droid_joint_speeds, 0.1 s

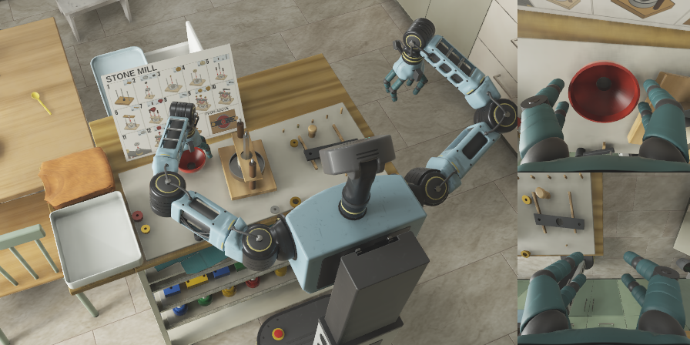R joints 130 72 -101 103 -71 114 -56, 404 -360 301, 0 0 -100, 0 -100 0, 53, tips 18 -35 131, 19 35 131, -19 35 131, -19 -35 131. L joints 95 42 -104 73 -83 81 -57, 569 270 70, -1 0 -100, 5 -100 0, 107, tips 19 62 131, 19 -62 131, -19 -61 131, -19 61 131. Torso joints 716. Base. Camera -531 489 1649, 51 -21 -83, -38 -93 1

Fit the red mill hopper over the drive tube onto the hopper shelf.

[0.00, 0.00, 0.00, 0.00, 0.00, 0.00, 0.00, 0.52, 0.000, 0.000, 0.000, 0.000, 0.000, 0.000, 0.000, 0.000, 0.000, 0.000, 0.000, 0.000, 0.00, 0.00, 0.00, 0.00, 0.00, 0.00, 0.00, 0.16, 0.000, -0.112, 0.009, 0.000, 0.128, 0.003, 0.000, 0.119, 0.000, 0.000, -0.128, 0.003, 0.000, 0.000, 0.000, 0.00]
